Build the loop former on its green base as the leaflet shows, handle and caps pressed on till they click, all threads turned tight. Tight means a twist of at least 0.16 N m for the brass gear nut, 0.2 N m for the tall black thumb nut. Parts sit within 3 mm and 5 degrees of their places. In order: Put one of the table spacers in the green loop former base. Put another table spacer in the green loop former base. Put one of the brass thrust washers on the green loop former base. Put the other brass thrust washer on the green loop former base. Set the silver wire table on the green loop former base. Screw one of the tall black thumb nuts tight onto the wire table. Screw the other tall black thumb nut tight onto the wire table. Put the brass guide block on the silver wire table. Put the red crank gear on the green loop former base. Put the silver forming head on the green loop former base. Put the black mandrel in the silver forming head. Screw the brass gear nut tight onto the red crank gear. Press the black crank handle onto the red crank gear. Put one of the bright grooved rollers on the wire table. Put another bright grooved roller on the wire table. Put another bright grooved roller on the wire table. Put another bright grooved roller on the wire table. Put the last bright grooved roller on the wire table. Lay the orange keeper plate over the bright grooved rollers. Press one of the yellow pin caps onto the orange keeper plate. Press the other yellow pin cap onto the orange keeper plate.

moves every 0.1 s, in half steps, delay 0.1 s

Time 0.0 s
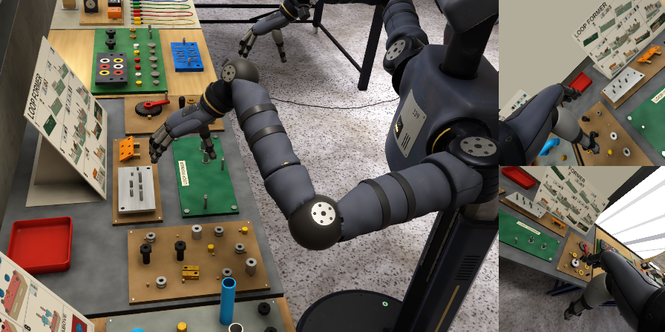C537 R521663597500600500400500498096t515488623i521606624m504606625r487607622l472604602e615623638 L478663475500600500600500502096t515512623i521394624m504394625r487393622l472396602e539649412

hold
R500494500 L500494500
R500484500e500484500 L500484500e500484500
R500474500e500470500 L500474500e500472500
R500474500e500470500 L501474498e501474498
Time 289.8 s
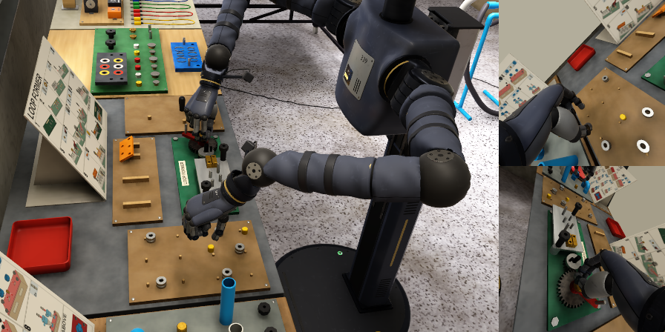C537 R483708560500600499463499407000t527552617i523557624m506561625r490543556l478542551e508623652 L490694447500600500600500502019t515477624i515429626m506456574r490459566l478461560e587625418

Rt490474507i501513501m500509500r500498507l501498505
Rt489468507i501515501m500512500r500498508l501497507
Rt487465507m501513501r500498506
Rt486465506m500506501r500499503l500499504
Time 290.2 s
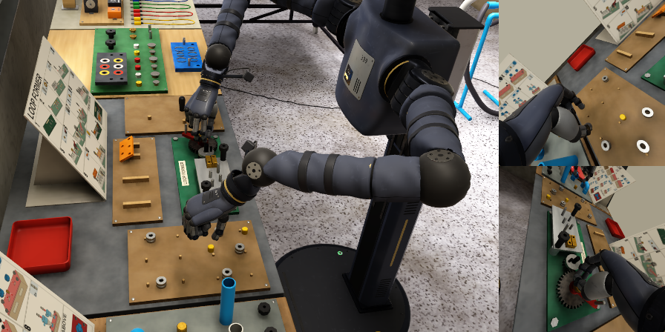C537 R483707560500600498463499407014t526541620i524570625m506570625r490541564l479539557e509623653 L491694447500600500600500502019t515477624i515429626m506456574r490459566l478461560e587625418

Rt485473502r500500502 L497500503500500500500
Rt497496500i500501500m500499500r500500501
R502500496t502507500 L503500497
R502498496500498500500t504510500
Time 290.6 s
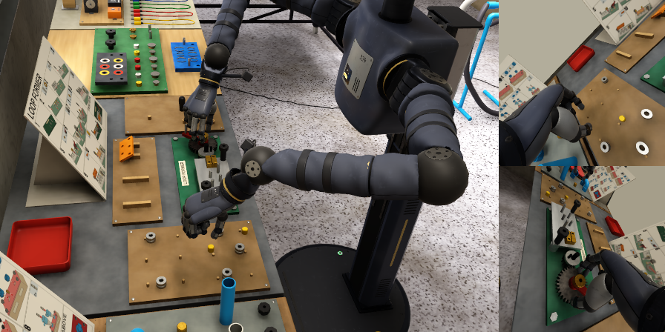C537 R482709562500600499462499407049t511509624i524573625m506574625r490540566l479539559e509623653 L490694447500600500600500502019t515477624i515429626m506456574r490459566l478461560e587626418

R499486502500500500500t502507500e505508509
R495470511500502500500t501503500e513502521
R486464533500512500500
R474468561500522500500
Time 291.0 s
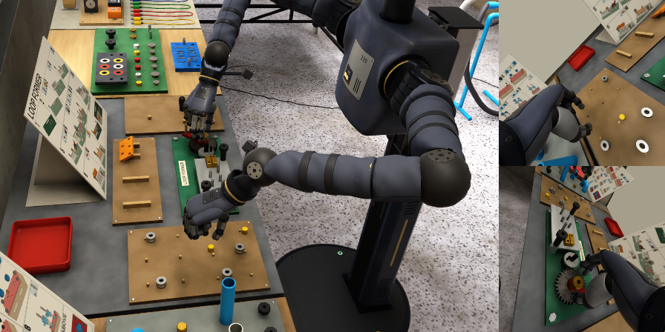C537 R482705562500600499462500407038t514520624i524573625m506573625r490540566l479539559e510624655 L490694447500600500600500502019t515477624i515429626m506456574r490459566l478461560e587626418

R466480584500530500500 L499500502
R464492593500532500500
R461498596501534498500
R458500597501534498500
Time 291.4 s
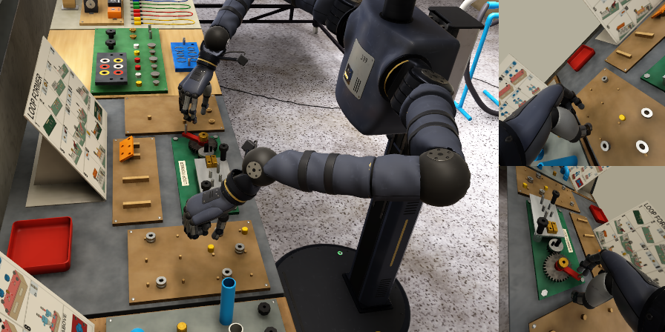C537 R476701578500600499445499417038t515520624i524573625m506573625r490540566l479539559e520624666 L490694447500600500600500502019t515477624i515429626m506456574r490459566l478461560e587625418

R457500595502534501500
R460502594502534501500
R464502589500530500500
R466504579500528500500
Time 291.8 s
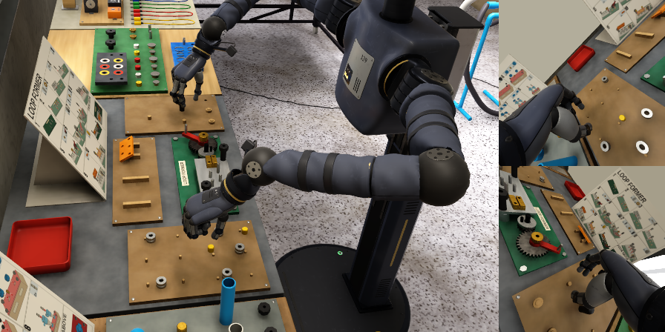C537 R467701598500600499426500433038t515520624i524573625m506573625r490540566l479539559e530627676 L490694447500600500600500502019t515477624i515429626m506456574r490459566l478461560e587625418

R473508562502522501500
R481514544502516501500
R489512526 L501500498
R496506509500504500500
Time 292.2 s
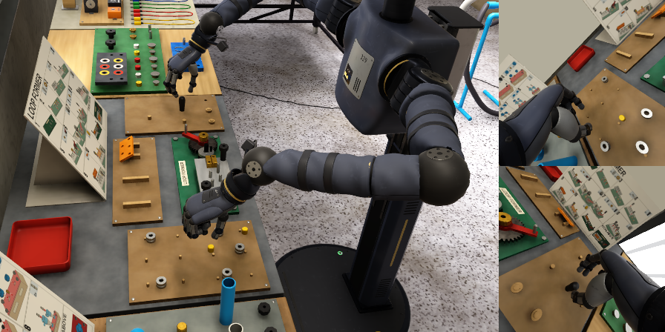C537 R461703613500600499415500447038t515520624i524573625m506573625r490540566l479539559e536629680 L490694447500600500600500502019t515477624i515429626m506456574r490459566l478461560e587625418

hold
hold
Re500510500 Le504508500
R501508498502498501500t500503500i500499500m500499500
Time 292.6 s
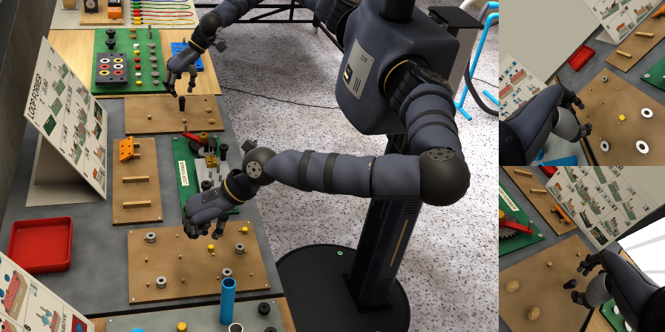C537 R461703613500600499415500448038t515520624i524573625m506573625r490540566l479539559e536629680 L490694447500600500600500502019t515477624i515429626m506456574r490459566l478461560e587625418

R502516496503498499500t501509499i499496500m500496499r500500498l500501498
R500518496t500503500i500499500m500499500r500500499l500501500
R501522498t500498500r500500501
R502520501r500500501
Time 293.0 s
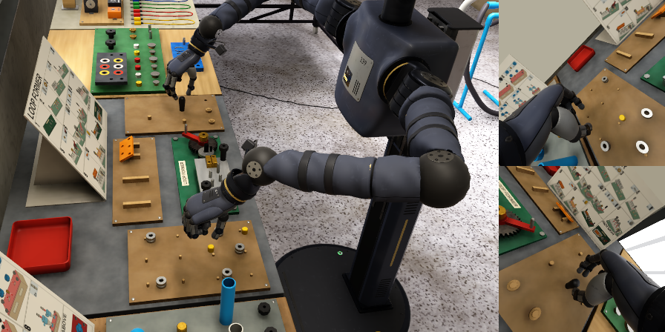C537 R461706613500600501415501447030t515525624i523571625m506571625r490540565l478539558e535631679 L490694447500600500600500502019t515477624i515429626m506456574r490459566l478461560e587626418

R499516502t500497500
R500510500
hold
hold
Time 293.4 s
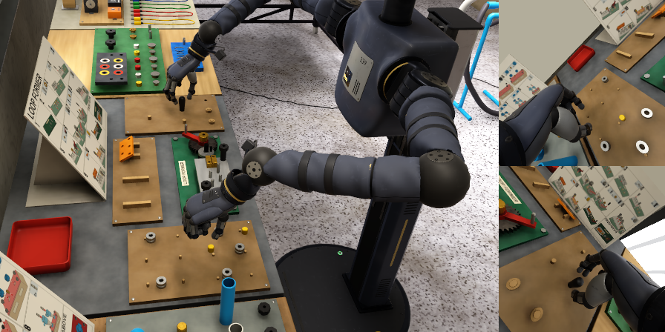C537 R461710613501600501415501447036t515521624i524572625m506572625r490540566l478540559e534632679 L490694447500600500600500502019t515477624i515429626m506456574r490459566l478461560e587626418

hold
Rt500505500i500496500m500495500
hold
Ri500496500m500495500
Rt500504500i500496500m500495500
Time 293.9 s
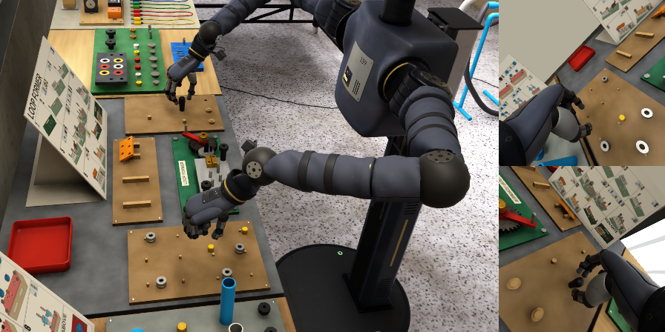C537 R461710613501600501415501447029t515524624i524569625m506568625r490540566l478540559e534632679 L490694447500600500600500502019t515477624i515429626m506456574r490459566l478461560e587626418

Rt500504500i500496500m500495500
Ri500496500m500495500
Rt500504500i500495500m500495500
Rt500504500i500495500m500495500
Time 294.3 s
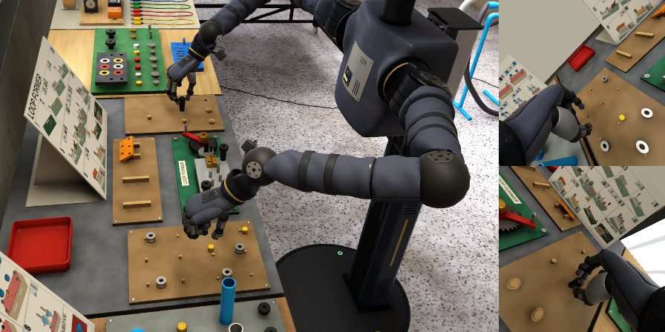C537 R461710613501600501415501447020t515529624i524565625m506563625r490540566l478540559e534632679 L490694447500600500600500502019t515477624i515429626m506456574r490459566l478461560e587626418

Rt500499500i500495500m499500500
Ri500495500m500501500
Ri500495500
Rt500502500i499500500m500499500
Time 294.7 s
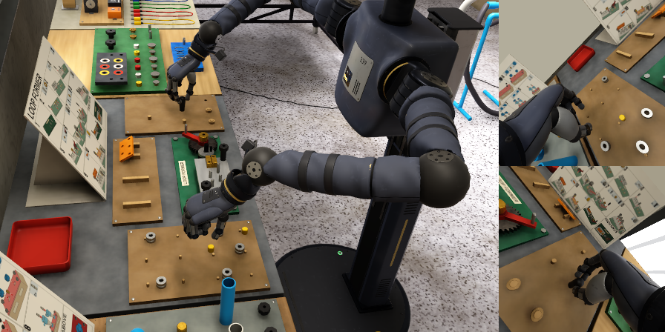C537 R461710613500600501415501447017t515528625i524559626m506561626r490540566l478540559e534632679 L490694447500600500600500502019t515477624i515429626m506456574r490459566l478461560e587626418

Rt501511498i499497499m500495498r500500499l501500499
Rt501516496i499496498m500493497r500500497l501500497
R500490500t501515496i499493498m500493497
R500472500t501516495i498492497m499492497r500500497
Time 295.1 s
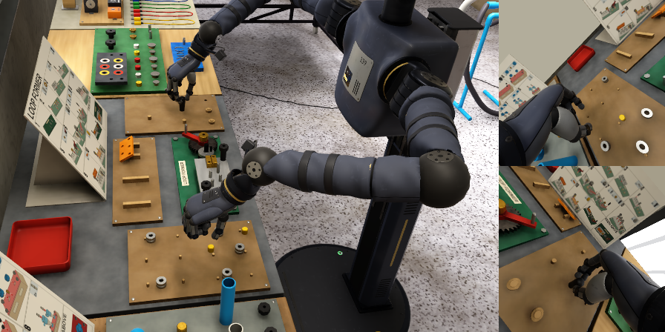C537 R461710613501600501415501447014t515531624i524558626m506561625r490540565l479540558e534632679 L490694447500600500600500502019t515477624i515429626m506456574r490459566l478461560e587626418

R501450494t502519494i498491497m499490496r500500497l500500498
R504430486l500500498
R507426464t502520493i498490496m500489495r500500497l500501498
R512434437r500500497l501501498
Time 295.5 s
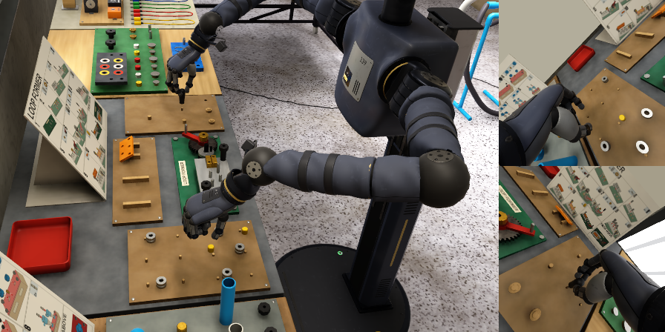C537 R461700611500600500415501447012t515531624i524558625m506560625r490540561l479540555e536630680 L490694447500600500600500502019t515477624i515429626m506456574r490459566l478461560e587626418

R516454413e459472469
R518476403r500501497l500501498e449472461
R519494399e442478451
R521502400500500500500e441482444
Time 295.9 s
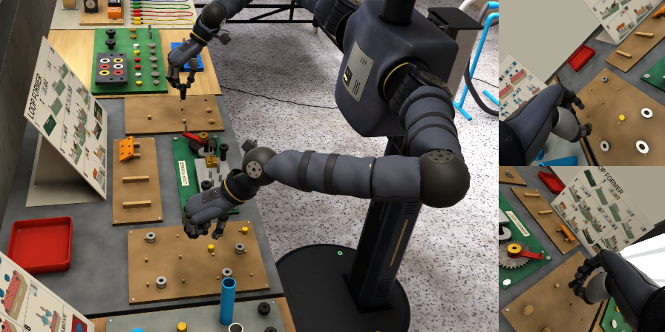C537 R464690595500600501415501447012t515531624i523557625m506560625r490540558l479541553e528625674 L490694447500600500600500502019t515477624i515429626m506456574r490459566l478461560e587626418

R520502407r499501499l500501499
R517504420
R512508437
R509512458r500502499
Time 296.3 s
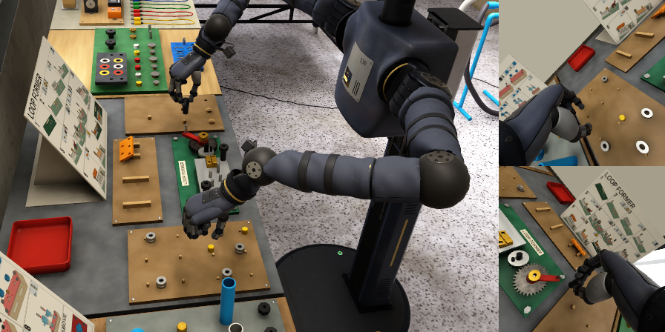C537 R468690575500600501415501447012t515531624i523557625m506560625r490542556l478542551e516622662 L490694447500600500600500502019t515477624i515429626m506456574r490459566l478461560e587627418

R504510476
R502506490
hold
hold
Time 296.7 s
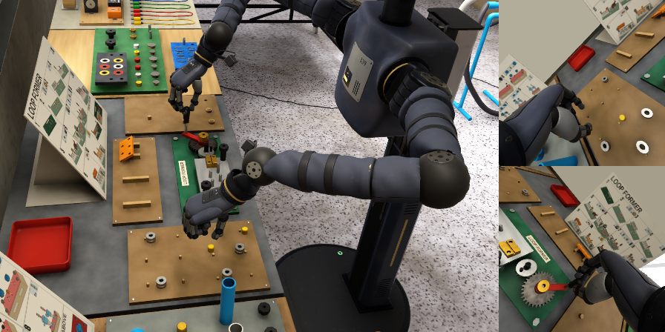C537 R469692569500600501415501447012t515531624i523557625m506560625r490543556l478542551e512623657 L490694447500600500600500502019t515477624i515429626m506456574r490459566l478461560e587627418

R500502500502500501500
R498504499
R498506499503502499500
R500506500
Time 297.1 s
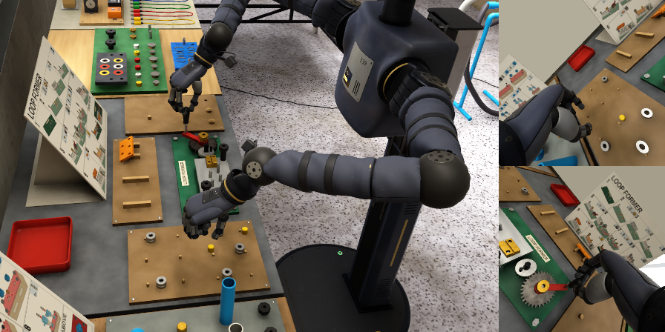C537 R469693569500600502415501448012t515531624i523557625m506560625r490543556l478542551e512623656 L490694447500600500600500502019t515477624i515429626m506456574r490459566l478461560e587627418

R500506500500500500500
R500506500
R499508502
R499508502
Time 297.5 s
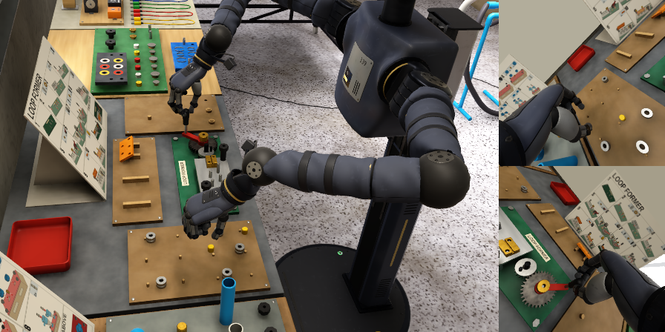C537 R469694569500600502415501448012t515531624i523557625m506560625r490543556l478542551e511624656 L490694447500600500600500502019t515477624i515429626m506456574r490459566l478461560e587627418

R500506500
R502506501
R502512501
R500516500
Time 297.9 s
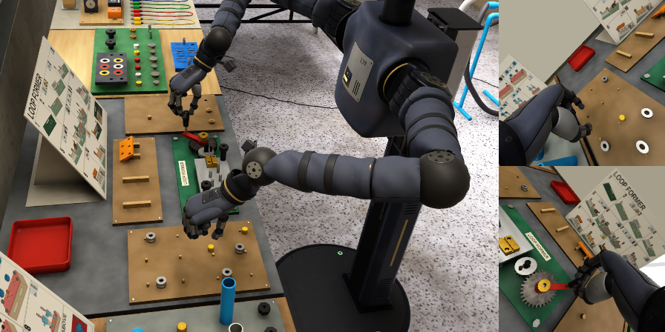C537 R469696569500600502415501448012t515531624i523557625m506560625r490543556l478542551e511625656 L490694447500600500600500502019t515477624i515429626m506456574r490459566l478461560e587627418

R500518500
R500516500
R500516500
R500516500
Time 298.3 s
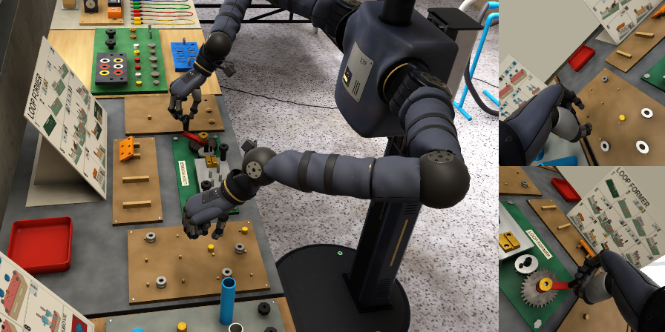C537 R469700569500600502415501448012t515531624i523557625m506560625r490543556l478542551e511627656 L490694447500600500600500502019t515477624i515429626m506456574r490459566l478461560e587627418

R500512500e498500499
R500506500e498496495
R500502500
hold
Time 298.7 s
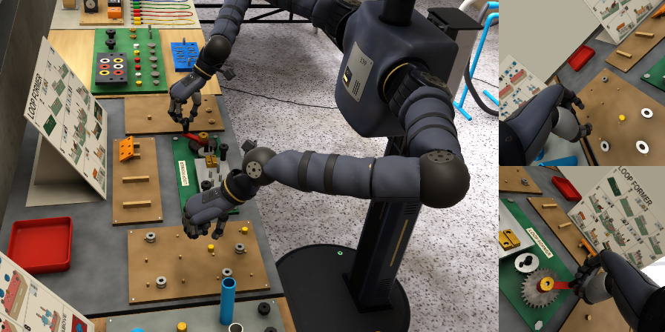C537 R469702569500600502415501448012t515531624i523557625m506560625r490543556l478542551e510627655 L490694447500600500600500502019t515477624i515429626m506456574r490459566l478461560e587627418

Rt501521493
hold
Rt502522492i498489496m499488495
R500506500t502524492
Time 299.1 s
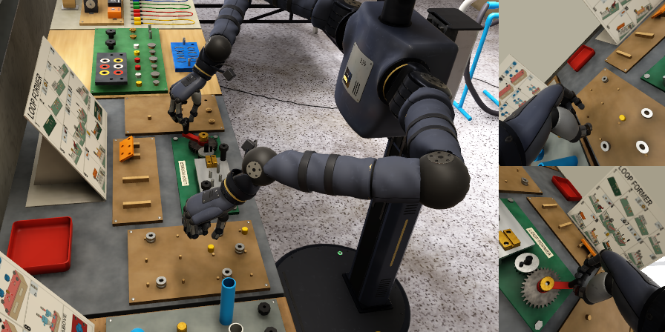C537 R469702569500600502415501448012t515531624i523557625m506560625r490543556l478542551e510627655 L490694447500600500600500502019t515477624i515429626m506456574r490459566l478461560e587627418

R500512500t502524491
R500516500t502525490i498488495m499487494
R500520500t503528489i498487495m499485493
R499524502t504531487i497485494m500484492
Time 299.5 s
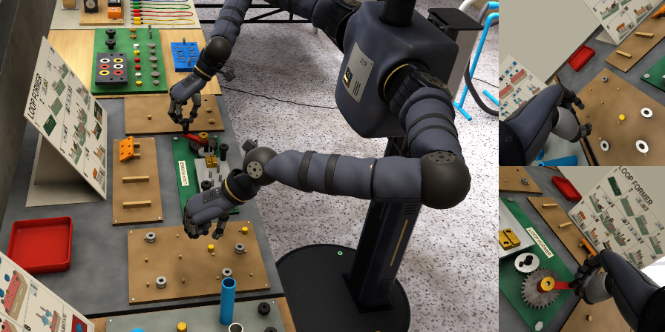C537 R469703569500600502415501448011t514532624i524557625m505560625r490543556l478542551e510628655 L491693447500600500600500502019t515477624i515429626m506456574r490459566l478461560e587627418

R499526502i497486494
R501528503
R501530503
hold
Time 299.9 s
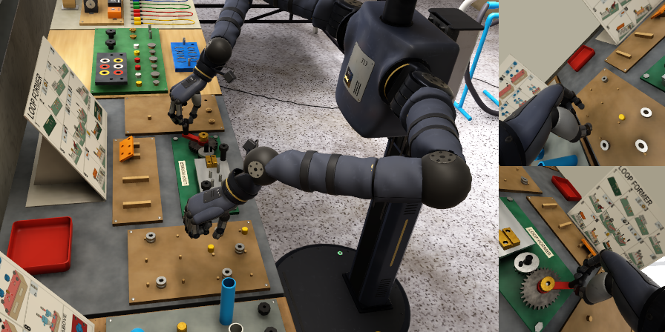C537 R469703569499600501415500448010t514532624i525555625m507560625r490543556l478542551e510628655 L491693447500600500600500502019t515477624i515429626m506456574r490459566l478461560e587627418

R502530501 L496502498
hold
hold
R501520503
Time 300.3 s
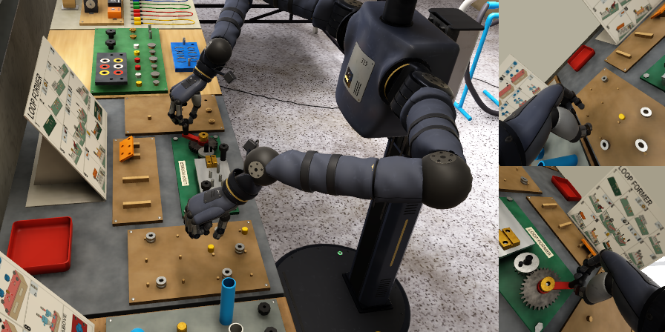C537 R468703569499600501415500448010t514532624i525555624m507560625r490543556l478542551e510628655 L491693447500600500600500502019t515477624i515429626m506456574r490459566l478461560e588627418

R501510503
R501506503 L494502499
R501500503
R501496503
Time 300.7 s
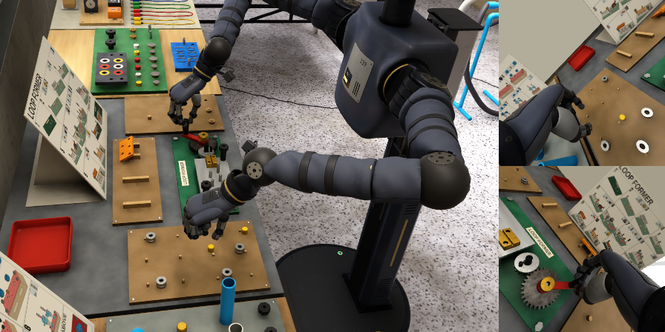C537 R469703569500600502415501448011t514532624i525555625m507561625r490543556l478542551e510628655 L490694447500600500600500502019t515477624i515429626m506456574r490459566l478461560e588627418

R502492501
R500490500
R500490500
R497492501
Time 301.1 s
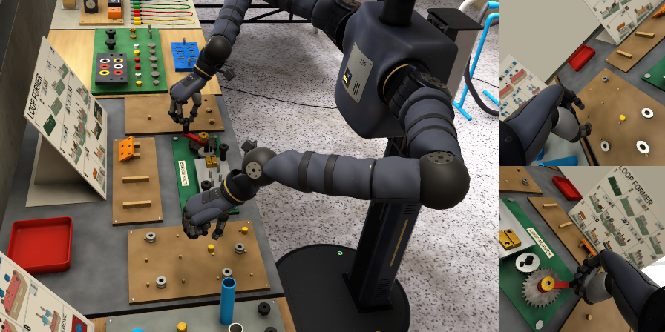C537 R469702569501600502415502448011t515532624i525556625m508561625r490543556l478542551e510628655 L490694447500600500600500502019t515477624i515429626m506456574r490459566l478461560e587627418

R497492501
hold
hold
R497500501
R497506501
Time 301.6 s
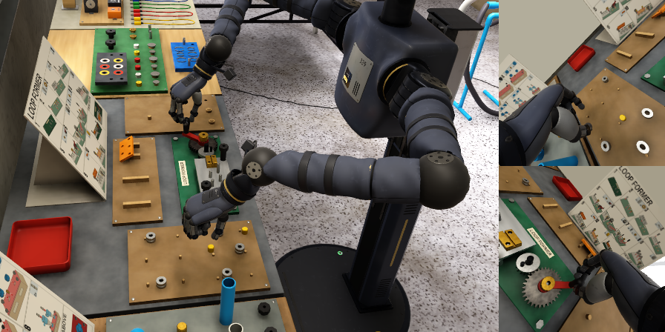C537 R469702569500600502415501448011t515532624i525556625m508560625r490543556l478542551e510628655 L490694447500600500600500502019t515477624i515429626m506456574r490459566l478461560e587627418

R499506502
hold
R501502503
R501502503
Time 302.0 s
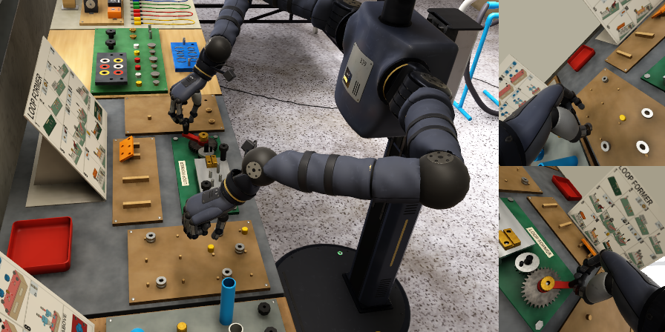C537 R469702569500600502415501448011t515532624i525556625m508561625r490543556l478542551e510628655 L490694447500600500600500502019t515477624i515429626m506456574r490459566l478461560e587627418

R501502503
hold
hold
Rt501516495i498493498m499491497 L514508497500512500500
Rt501500500i500499500m500499500 L528520495500526500500
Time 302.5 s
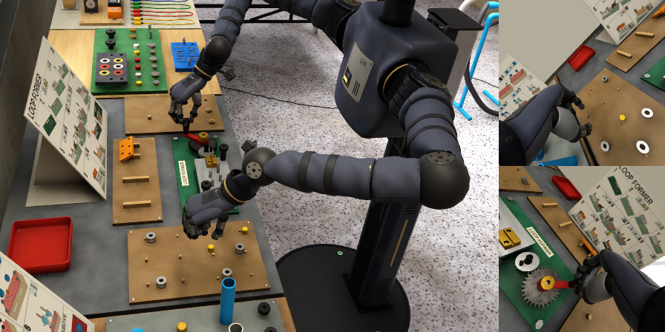C537 R469703569500600502415501448011t515532624i525556625m508561625r490543556l478542551e510628656 L490694447500600500600500501019t515477624i515429626m506456574r490459566l478461560e587627418

Rt500499500i500501500m500501500 L544532488500538500500
R502498501t500497500i500503500m500502500 L551538487500546500500
R502482501t500497499i500504499m500504499e503486503 L547546487502542501500
R497462503497500501500t500493499i501510499m500507499r500499502l500499501e508476508 L537550490502534501500
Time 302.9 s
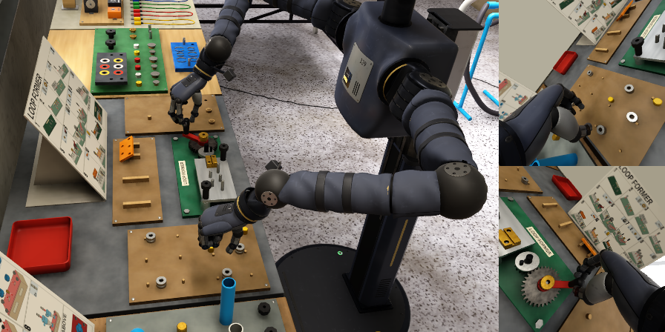C537 R469702570501600502415501448016t515529624i526559625m508563626r490543556l478542551e511628656 L500701445500600500596500473019t515477624i515429626m506456574r490459566l478461560e595631417

R476450511497504501500t500494500i499512500m499508500r500496504l501497503 L525548493500522500500
R454450522498508499500i498509501m499505500r500499505l500499503 L512542497500512500500
R432464532500512500500r500499503l501498505 L503524499
R421484538500516500500r500501505
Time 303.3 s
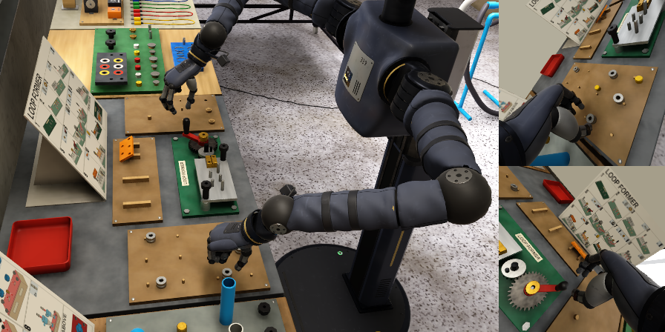C537 R463692573500600501413500451032t515523624i524570625m507571625r490541560l478540554e512623657 L504710443500600501592500460019t515477624i515429626m506456574r490459566l478461560e598633417

R423496539500516500500l501499504
R431502534500512500500l500500502
R446510525499510502500r500500502l500500502e493500491
R462514518499508502500t500501500
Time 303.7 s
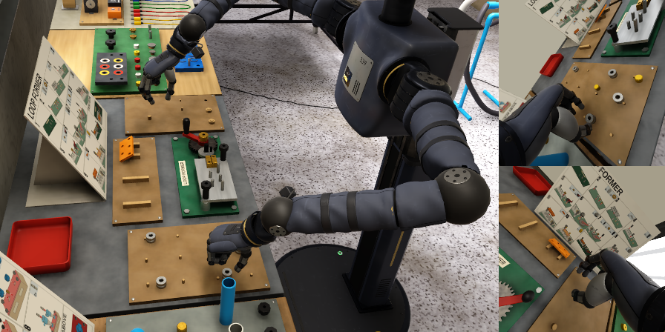C537 R447692580501600500408501460033t515523624i524570625m507571625r490541564l479539559e512624657 L504711443500600500592500460019t515477624i515429626m506456574r490459566l478461560e597633417

R481510509r500499501
R494504504r500499501
hold
hold
L500508500498500499500
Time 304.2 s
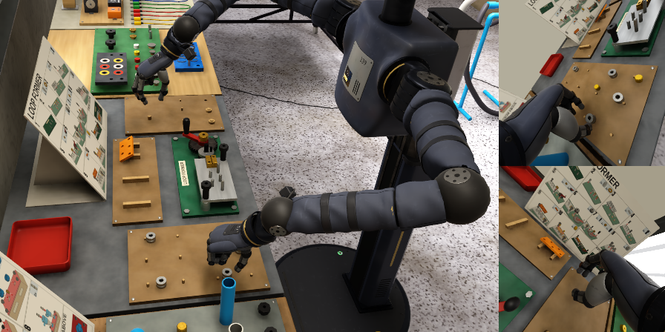C537 R443694582500600500407500463032t515524624i524570625m507571625r490540566l479539560e511624655 L504711443500600500592500460019t515477624i515429626m506456574r490459566l478461560e597633417

L500518500
L502524501
L503524499
L500520500
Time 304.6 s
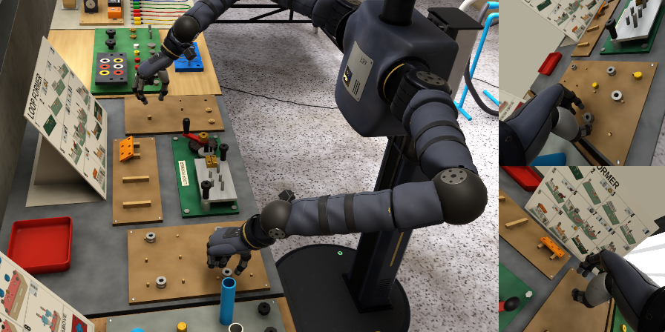C537 R443694582500600500407500463032t515524624i524570625m507571625r490540566l479539560e511624655 L504714443500600500592500460019t515477624i515429626m506456574r490459566l478461560e596634417

L500516500
hold
L500504500
hold
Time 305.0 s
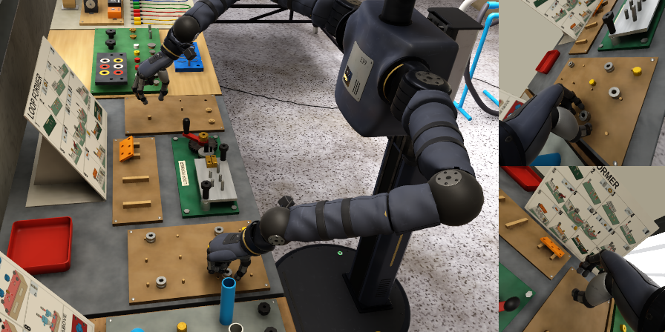C537 R443694582500600500407500463032t515524624i524570625m507571625r490540566l479539560e511624655 L504717443500600500592500460019t515477624i515429626m506456574r490459566l478461560e595634417

hold
Lt500497501i500505500
Lt500496501i500506500
Lt500495500i500506500
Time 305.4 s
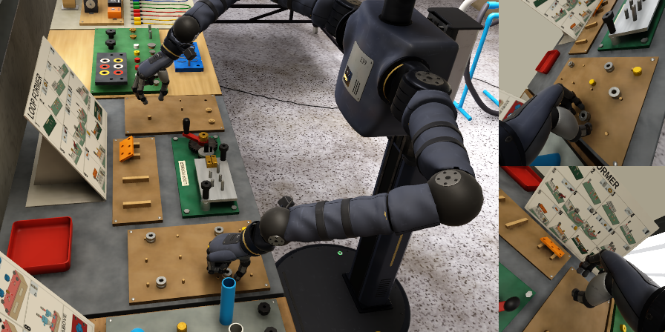C537 R443694582500600500407500463032t515524624i524570625m507571625r490540566l479539560e511624655 L504717443500600500592500460017t515476625i515432626m506456574r490459566l478461560e595634417

Lt500494500i500506500
Lt499494500i500506500
Lt500495500i501506500
Lt500498499i500504499
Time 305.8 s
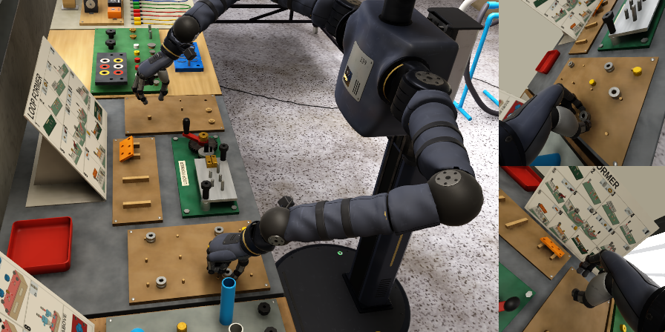C537 R443694582500600500407500463032t515524624i524570625m507571625r490540566l479539560e511624655 L504717443500600500592500460009t515471625i515437626m506456574r490459566l478461560e595634417

Lt501493497i501508497m500500498r500500498l501500498
L500496500t501491497i501510497m500500497r500500497
L500478500i501508497m500500497l501500497
L499456502t501490498i501509498m500500497r500500497
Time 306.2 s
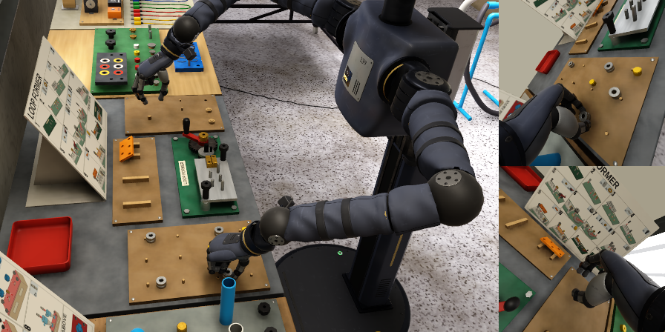C537 R443694582500600500407500463032t515524624i524570625m507571625r490540566l479539560e511624655 L504717443500600500592499460008t515471624i515439626m506456572r490459564l479461558e595634417

L498432510502498501500m500500497r500500497l500500497
L495414522502494501500m500500497r500500497
L491414546500488500500e504478502
L486430572498482499500m500500497r500500497l500499498e484472502
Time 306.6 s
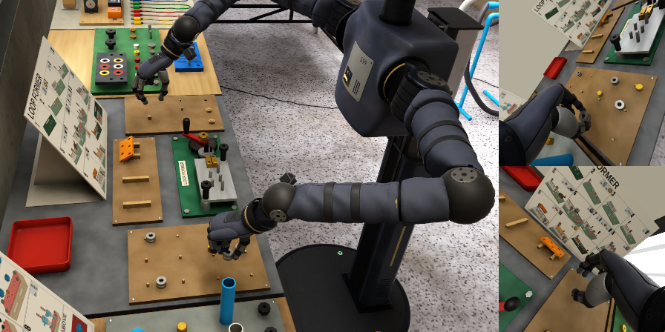C537 R443694582500600500407500463032t515524624i524570625m507571625r490540566l479539560e511624655 L503702446500600500593501463008t515470624i515439626m506456569r490460561l479461555e599633417

L482456592498478499500
L479480604501476498500
L478494608503474499500m500500497r500499498l500499498
L478500608502472501500
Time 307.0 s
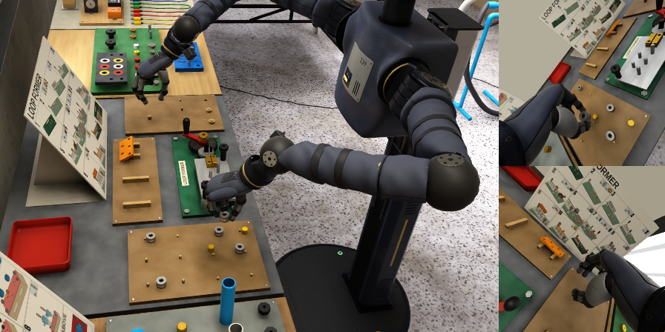C537 R443694582500600500407500463032t515524624i524570625m507571625r490540566l479539560e511624655 L500694466501600500598499478008t515470624i515439626m507456566r490460558l479460553e591627418

L478500608500472500500
L479498611500474500500m500499498r499499499l500499499
L479500611502474501500e383488554
L479506604502474501500e385492564
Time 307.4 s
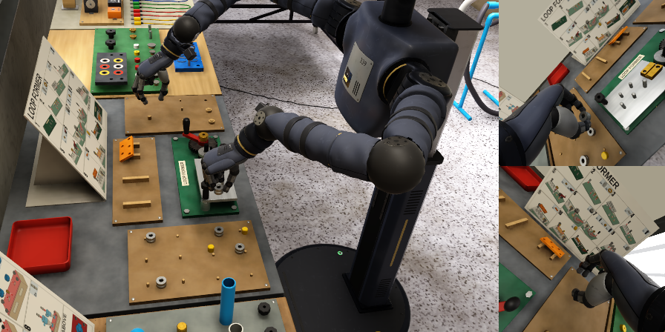C537 R443694582500600500407500463032t515524624i524570625m507571625r490540566l479539560e511624655 L496694489501600500600499497008t515470624i515439626m507455563r490458557l478458551e570625424

L483514591500478500500r500498499e401502564
L487522575500482500500e420512559
L492528549500488500500e447516543
L496528524500494500500e469516526
